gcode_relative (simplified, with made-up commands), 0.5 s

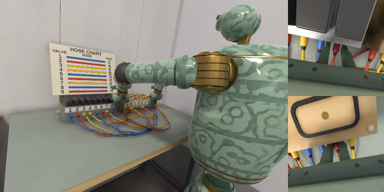R 640 -183 46, 24 -2 -97, -1 -100 2, 15. L 637 162 44, 26 0 -97, 0 -100 0, 27. Base. Camera -128 654 378, 71 -67 -23, -65 -74 15

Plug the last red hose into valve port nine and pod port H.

T1 G91 G1 X-2.5 Y-0.1 Z10.9 A0.0 B0.0 C0.0 S26.8
T2 G91 G1 X-2.6 Y-0.9 Z12.2
